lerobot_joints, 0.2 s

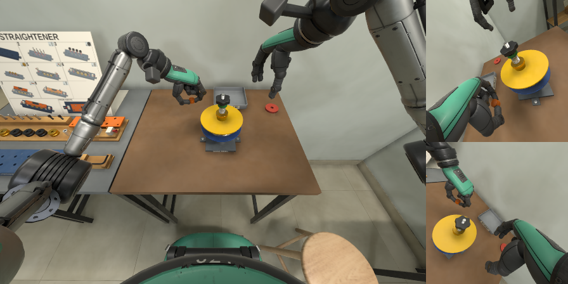R joints 69 42 -38 121 57 -101 39, 486 -133 1053, -1 -1 -100, 96 27 -1, 62, tips 15 8 124, 24 85 126, 6 86 126, -10 40 66, -22 39 60. L joints 55 25 -30 92 67 -86 -28, 554 72 940, 2 -6 -100, -39 92 -7, 4, tips 17 -33 106, 19 -59 108, 6 -45 63, -10 -43 56, -22 -42 50. Torso joints 227. Base. Head 0 45. Camera 142 0 1268, 60 0 -80, 0 -100 0
{"right_j1.pos": 69.2, "right_j2.pos": 42.4, "right_j3.pos": -37.8, "right_j4.pos": 120.9, "right_j5.pos": 57.4, "right_j6.pos": -101.0, "right_j7.pos": 39.2, "right_grip.pos": 65, "right_thumb_x.pos": 15.1, "right_thumb_y.pos": 8.4, "right_thumb_z.pos": 124.3, "right_index_x.pos": 23.6, "right_index_y.pos": 84.9, "right_index_z.pos": 125.6, "right_middle_x.pos": 6.1, "right_middle_y.pos": 85.9, "right_middle_z.pos": 125.8, "right_ring_x.pos": -9.7, "right_ring_y.pos": 39.8, "right_ring_z.pos": 65.9, "right_little_x.pos": -21.6, "right_little_y.pos": 39.3, "right_little_z.pos": 59.7, "left_j1.pos": 55.3, "left_j2.pos": 24.6, "left_j3.pos": -30.2, "left_j4.pos": 92.2, "left_j5.pos": 67.0, "left_j6.pos": -85.6, "left_j7.pos": -28.1, "left_grip.pos": 4, "left_thumb_x.pos": 17.4, "left_thumb_y.pos": -33.2, "left_thumb_z.pos": 106.0, "left_index_x.pos": 19.1, "left_index_y.pos": -59.3, "left_index_z.pos": 108.4, "left_middle_x.pos": 6.2, "left_middle_y.pos": -44.7, "left_middle_z.pos": 62.7, "left_ring_x.pos": -10.1, "left_ring_y.pos": -43.4, "left_ring_z.pos": 55.6, "left_little_x.pos": -22.1, "left_little_y.pos": -42.1, "left_little_z.pos": 50.4, "t1.pos": 226.5, "forward.pos": 0.0, "left.pos": 0.0, "turn_left.pos": 0.0, "pan.pos": 0.1, "tilt.pos": 45.0}

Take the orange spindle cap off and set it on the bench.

{"right_j1.pos": 80.6, "right_j2.pos": 36.4, "right_j3.pos": -52.1, "right_j4.pos": 119.1, "right_j5.pos": 50.7, "right_j6.pos": -111.0, "right_j7.pos": 66.4, "right_grip.pos": 65, "right_thumb_x.pos": 15.3, "right_thumb_y.pos": 8.1, "right_thumb_z.pos": 124.3, "right_index_x.pos": 23.6, "right_index_y.pos": 85.0, "right_index_z.pos": 125.6, "right_middle_x.pos": 6.1, "right_middle_y.pos": 86.1, "right_middle_z.pos": 125.1, "right_ring_x.pos": -10.5, "right_ring_y.pos": 39.9, "right_ring_z.pos": 66.3, "right_little_x.pos": -20.6, "right_little_y.pos": 39.4, "right_little_z.pos": 59.8, "left_j1.pos": 50.2, "left_j2.pos": 25.6, "left_j3.pos": -30.5, "left_j4.pos": 88.1, "left_j5.pos": 66.2, "left_j6.pos": -79.7, "left_j7.pos": -35.1, "left_grip.pos": 0, "left_thumb_x.pos": 17.4, "left_thumb_y.pos": -38.7, "left_thumb_z.pos": 103.5, "left_index_x.pos": 20.6, "left_index_y.pos": -48.5, "left_index_z.pos": 101.6, "left_middle_x.pos": 6.2, "left_middle_y.pos": -44.8, "left_middle_z.pos": 62.7, "left_ring_x.pos": -10.2, "left_ring_y.pos": -43.6, "left_ring_z.pos": 55.4, "left_little_x.pos": -21.7, "left_little_y.pos": -42.1, "left_little_z.pos": 50.3, "t1.pos": 226.4, "forward.pos": 0.0, "left.pos": 0.2, "turn_left.pos": 0.0, "pan.pos": 0.1, "tilt.pos": 44.9}
